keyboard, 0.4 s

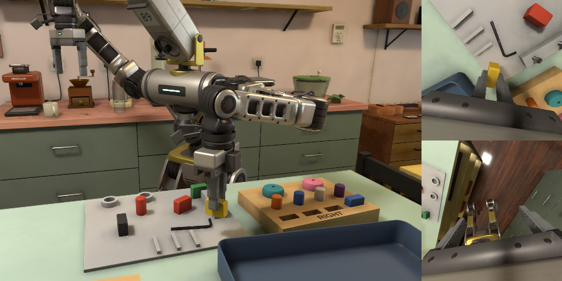R -423 85 1068, 0 100 0, -83 0 56, 110. L 16 317 660, 0 100 0, 48 0 88, 18. Base. Camera 408, 0 27 96, 100 -1 0

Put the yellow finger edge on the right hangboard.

L> d57 r17 w18 q9 x18
